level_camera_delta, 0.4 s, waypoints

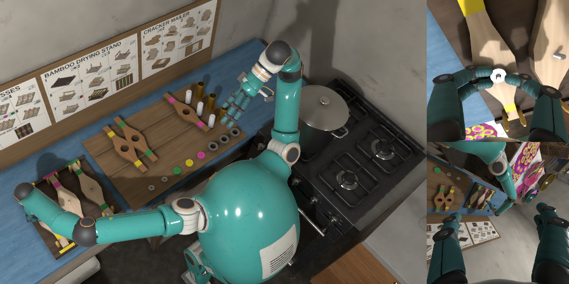R 172 964 743, -53 75 -41, -6 -51 -86, 126, tips 0 -75 146, 12 74 147, -12 74 147. L -456 1560 615, 9 100 5, 94 -10 34, 17, tips 0 19 130, 12 -16 131, -12 -15 131. Base. Camera 1600, 11 83 54, 99 -13 0

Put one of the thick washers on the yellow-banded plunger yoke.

R500500500i500500500m500500500 L500500500500500500499 B500500500
